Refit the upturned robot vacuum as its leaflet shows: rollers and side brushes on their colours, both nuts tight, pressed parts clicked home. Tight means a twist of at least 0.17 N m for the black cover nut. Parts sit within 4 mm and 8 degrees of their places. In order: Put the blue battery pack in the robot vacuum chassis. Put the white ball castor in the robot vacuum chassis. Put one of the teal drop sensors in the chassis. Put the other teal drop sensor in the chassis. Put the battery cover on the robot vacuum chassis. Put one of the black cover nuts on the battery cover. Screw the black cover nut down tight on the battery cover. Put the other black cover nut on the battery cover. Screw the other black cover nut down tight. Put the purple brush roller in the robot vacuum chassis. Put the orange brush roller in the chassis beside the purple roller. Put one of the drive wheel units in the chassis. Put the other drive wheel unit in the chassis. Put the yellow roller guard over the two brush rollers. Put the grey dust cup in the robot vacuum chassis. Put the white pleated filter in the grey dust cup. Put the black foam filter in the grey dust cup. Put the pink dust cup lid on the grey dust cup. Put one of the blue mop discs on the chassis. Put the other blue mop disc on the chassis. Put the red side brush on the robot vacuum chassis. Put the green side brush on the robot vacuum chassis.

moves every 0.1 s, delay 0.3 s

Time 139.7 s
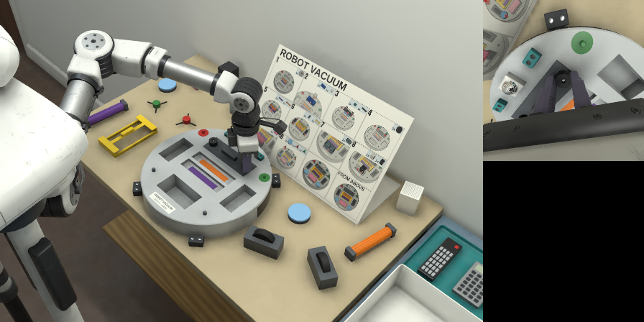C546 R505759500500600499503499400024e418687520

R500501500500540500500
R500501500500526500500
R500501500500520500500
R500501500500518500500
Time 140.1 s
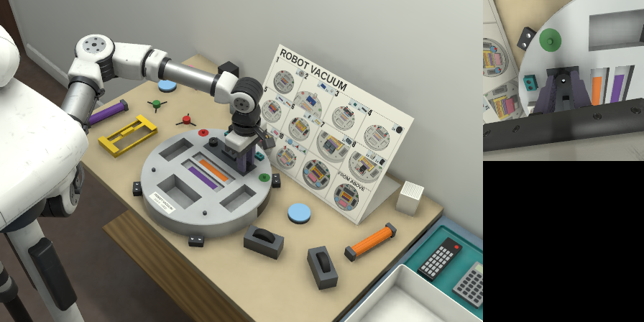C546 R505759500500600499433499426024e418690520

R500501500500518500500
R500501500500520500500
R500501500500532500500
R500501500500543500500
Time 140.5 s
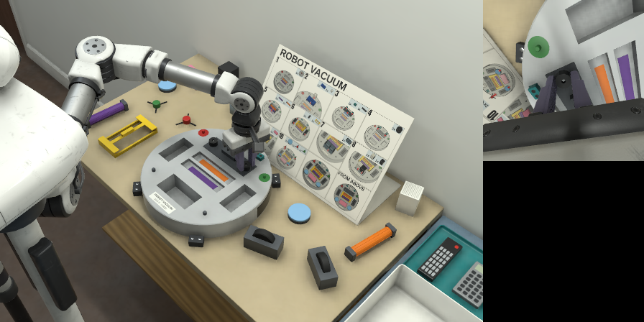C546 R505759500499600499414499449024e418691521

R500501500500539500500
R500501500500529500500e499507501
R500501500500524500500
R500501500500523500500
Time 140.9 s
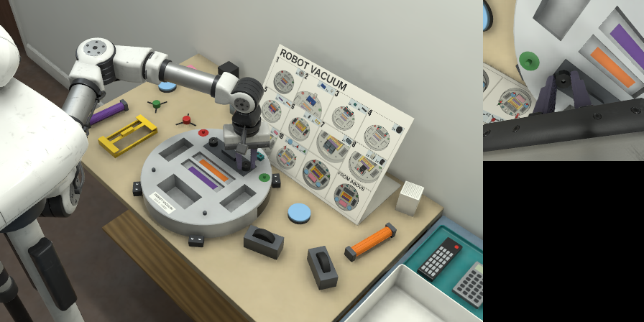C546 R505759500499600499400499497024e418692521

R500501500500523500500
R500501500499522500500
R500501500499522500500
R500501500500522500500
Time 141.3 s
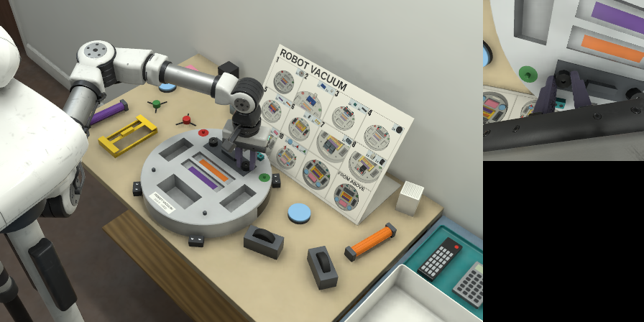C546 R505759500499600499406499533024e418694521

R500501500500523499500
R500501500500522499500
R500501500500516500500
R500501500500510500500
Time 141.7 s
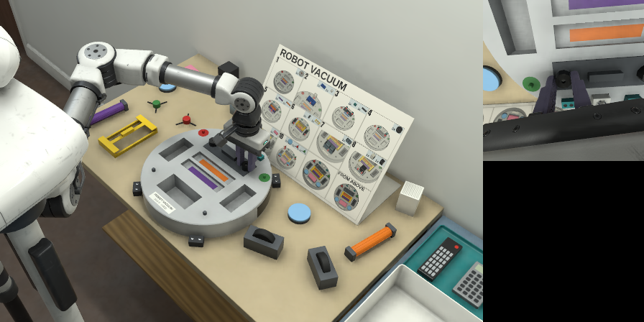C546 R505759500499600499422500562024e418695521

R500501500500508500500
R500501500500508500500
R500501500500507500500
R500500500500498500500
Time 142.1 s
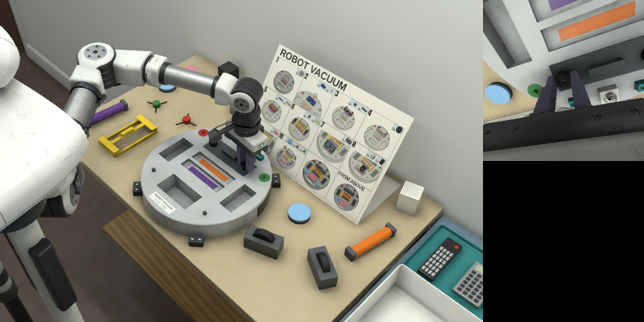C546 R505760500500600499437501578022e418696521

hold
hold
hold
hold
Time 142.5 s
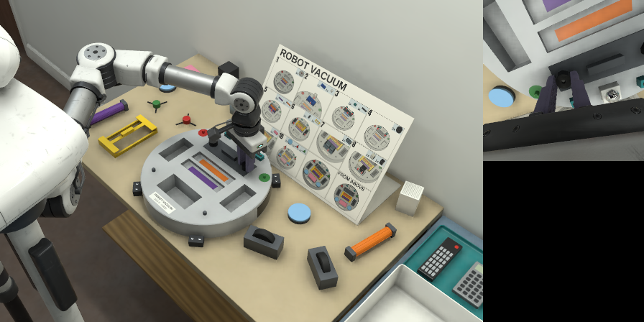C546 R505760500499600499440501580022e418696521

R500500500500505500500
R500500500500512500500
R500500500500515500500
R500500500500515500500
R500500500500515500500
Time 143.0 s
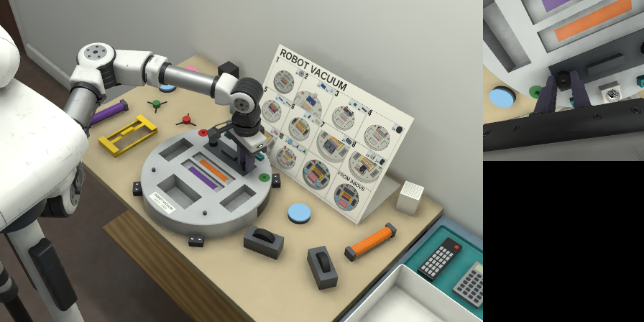C546 R505760500499600499444501583022e418696521

R500500500500514500500
R500500500500509500500
hold
R500500500500502500500
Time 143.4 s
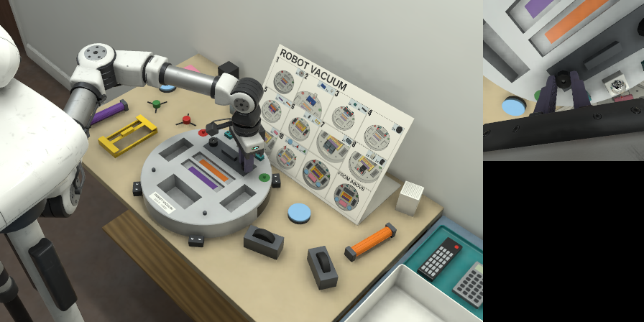C546 R505760500499600499463501593022e418696521

hold
hold
R500500500500501500510
R500500500500501500507
hold
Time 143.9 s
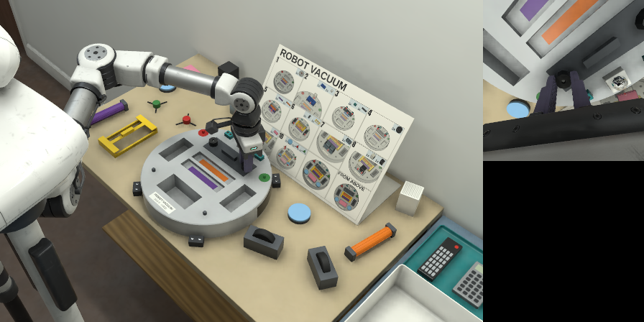C546 R505760500499600499468501595022e418696521

hold
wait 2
R500498500
R499488500500499500500
R497478502500497500500
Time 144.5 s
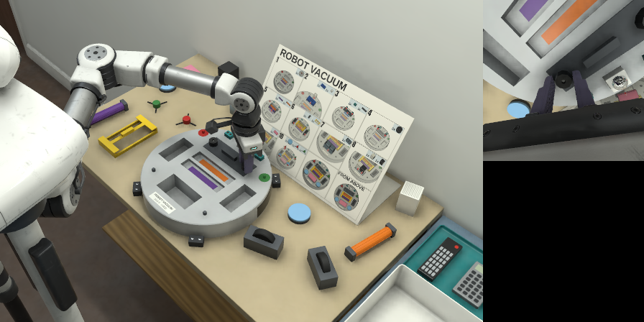C546 R505760500499600499469501595029e418696521

R487479509500488500500
R477488515500478500504
R472496518500473500500
R472499519500473500506
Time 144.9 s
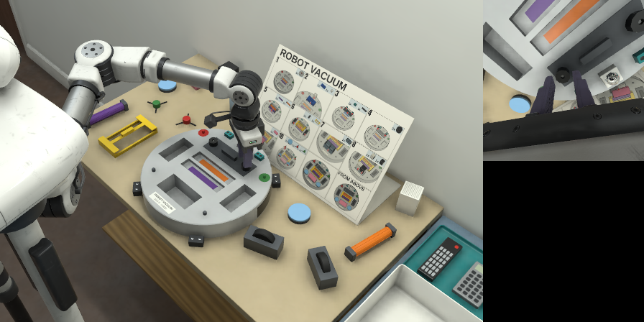C546 R504753501499600499465501594029e417694521

R472501519500473500500
R471502518500473500500
R471502519500472501500
R471501519500472501503
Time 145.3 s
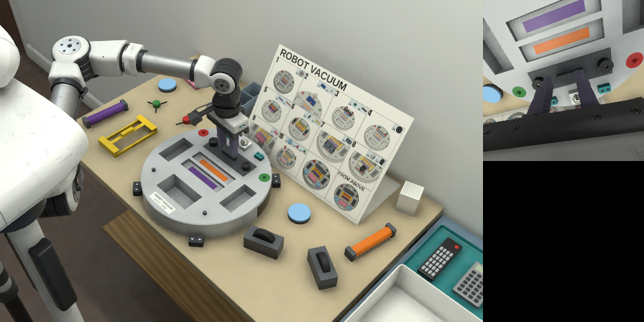C546 R492751508500600499432501573035e404691521

R472501519500473500500
R472501518500473500500
R472501518500473500500
R471501519500473500504
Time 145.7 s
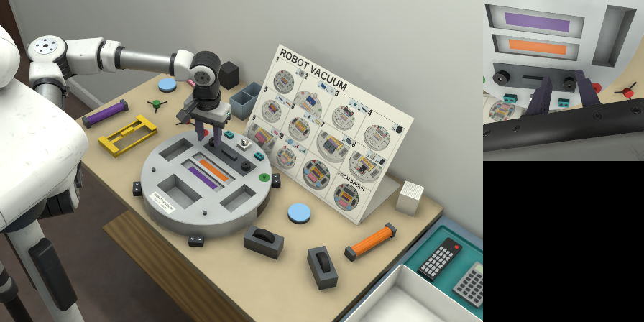C546 R479752516500600499408500539038e391690519

R471501519500473501500
R471501518500473501500
R472502518500473500500
R472502519500473500503
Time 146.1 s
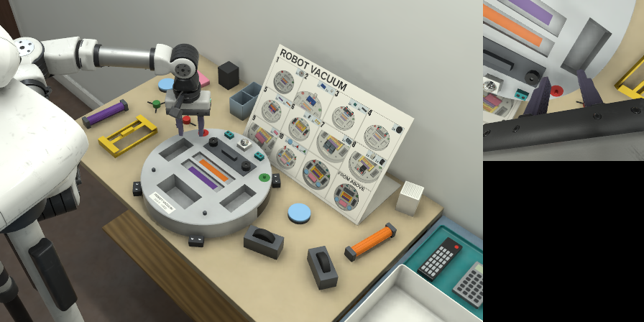C546 R467753524500600499400500499042e378689516

R472502519500473500500
R472502519501473500500
R471502519501473500500
R471502519500473500500
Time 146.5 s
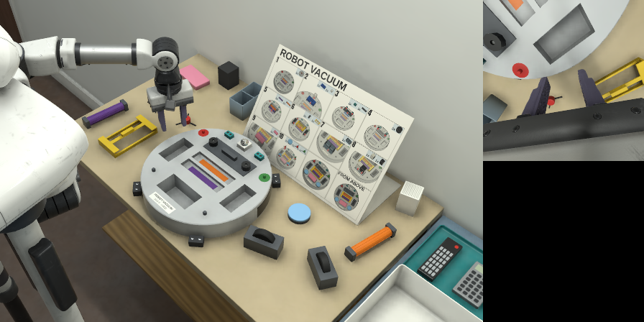C546 R454753532500600499409500459045e368688511

R471503518500473500500
R472504518500473500500
R472504519500472500500
R472503519500472500500
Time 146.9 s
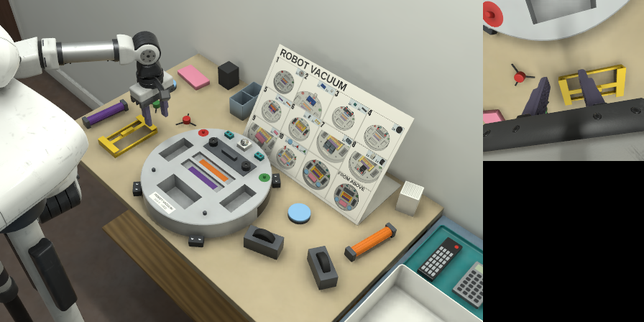C546 R442754540500600499433500426045e360687506

R471503519500473500500
R471504518501474500500
R471504518501473501500
R472504519500473500500
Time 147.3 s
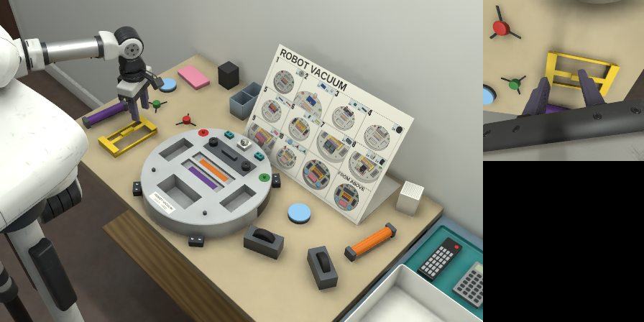C546 R429756547501600499469499405045e353686502

R472503519500473500500
R472504519500473500500
R472503518501473500500e493504495
R472504518501473500500
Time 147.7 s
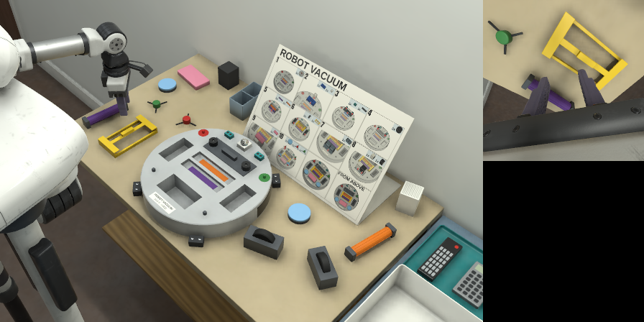C546 R417758555501600500509499400045e349686498

R474506517500475500500
R478509514500479500500
R486512509500486500500
R492514505500493500500
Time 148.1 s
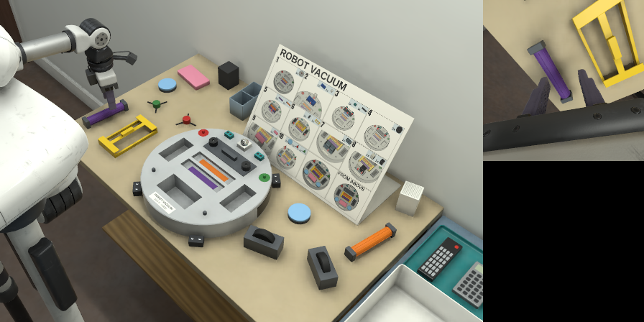C546 R404759563500600500548500412045e346688496

R497510502
hold
R500500500501500501500
hold
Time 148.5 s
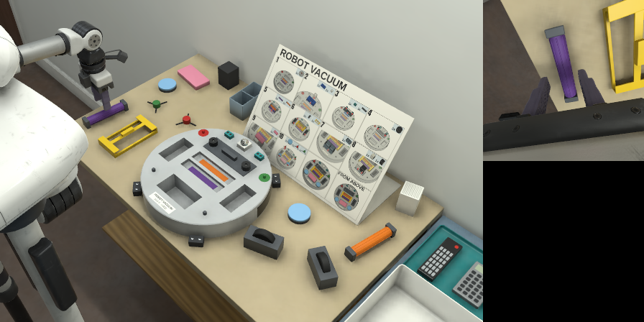C546 R399765566501600499563499423045e345690496

R501500500500500500500
R501501500
R501506499
R501511499
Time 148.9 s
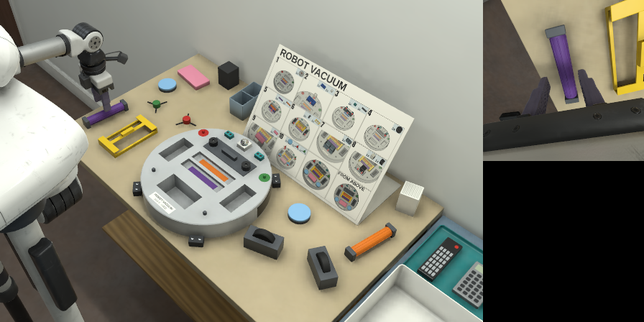C546 R399765566500600500563500423045e345690496

R501515499
R501516499
R500514500
R500510500500501500469
